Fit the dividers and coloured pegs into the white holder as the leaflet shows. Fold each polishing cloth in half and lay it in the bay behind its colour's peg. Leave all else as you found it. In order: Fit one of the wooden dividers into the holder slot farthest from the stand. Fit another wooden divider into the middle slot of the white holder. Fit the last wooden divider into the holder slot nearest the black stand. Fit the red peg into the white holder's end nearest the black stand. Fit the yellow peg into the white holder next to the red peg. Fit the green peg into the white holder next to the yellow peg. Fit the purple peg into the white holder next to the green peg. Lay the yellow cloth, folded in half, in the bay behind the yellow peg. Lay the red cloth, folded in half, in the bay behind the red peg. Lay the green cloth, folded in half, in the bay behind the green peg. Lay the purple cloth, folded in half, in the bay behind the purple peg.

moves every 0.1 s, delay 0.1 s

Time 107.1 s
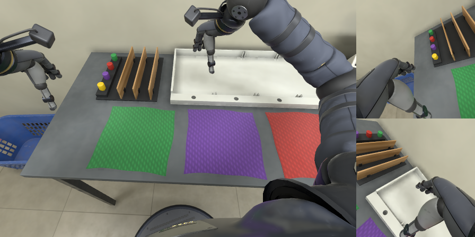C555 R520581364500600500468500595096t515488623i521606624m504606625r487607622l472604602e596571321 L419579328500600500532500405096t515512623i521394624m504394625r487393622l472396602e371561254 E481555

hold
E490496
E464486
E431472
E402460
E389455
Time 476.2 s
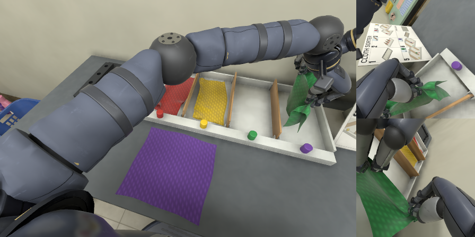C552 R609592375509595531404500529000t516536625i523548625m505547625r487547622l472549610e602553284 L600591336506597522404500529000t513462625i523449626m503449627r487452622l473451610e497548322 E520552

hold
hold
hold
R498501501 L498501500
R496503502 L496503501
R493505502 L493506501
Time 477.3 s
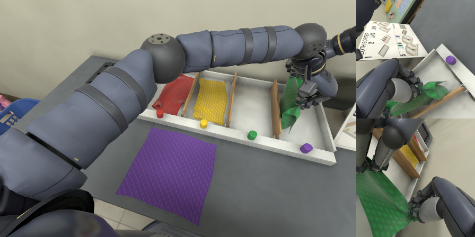C552 R604596377509595531404500529000t516536625i523548625m505547625r487547622l472549610e602557284 L594596338506597522404500529000t513462625i523449626m503449627r487452622l473451610e491550326 E520552

R484511504500500502500 L485510504500500502500
R484509505501500502500 L484509504500500502500
R484509505500500502500 L484509505500500502500
R484509505500500502500 L484509505500500503500e488499506
R484510505500500503500 L484509504500500503500e489499505
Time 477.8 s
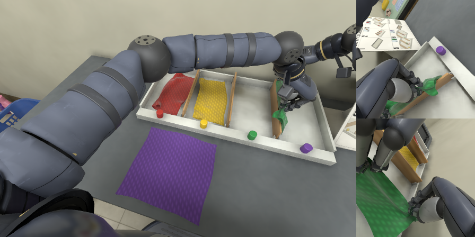C552 R595602379507595531404497529000t516536625i523548625m505547625r487547622l472549610e601561285 L586602341504598522404497529000t513462625i523449626m503449627r487452622l473451610e483553330 E520552

R485510505 L485509504500500502500e489501505
R486512505500500502500 L486511504499500502500e490502505
R487512505500500503500 L485512505500500503500e491503504
R487513504e493504503 L486512504500500503500
R486512504500500502500 L487512504
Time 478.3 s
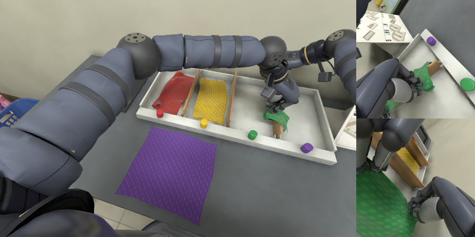C552 R587607382502595530405493529000t516536625i523548625m505547625r487547622l472549610e597564287 L578607343499598521405493529000t513462625i523449626m503449627r487452622l473451610e478553332 E520552

R487512504501500502500 L487512503500500502500
R486513504500499503500 L486513503500500503500
R486512505500499503500 L486513504500499503500
R487512505500500502500 L487512504500500502500
R488512504500500502500 L488511503500500502500
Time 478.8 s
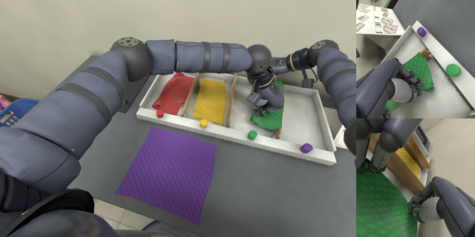C552 R580614384497595530405488528000t516536625i523548625m505547625r487547622l472549610e591567289 L570615345494598521405488529000t513462625i523449626m503449627r487452622l473451610e473556334 E520552

R488510503 L488510503500500502500
R489509503500500501500 L489509503500500502500
R491508503501500501500 L491508503
R492506502501500501500 L493506502500500501500
R495505501500500501500 L494504501500500501500
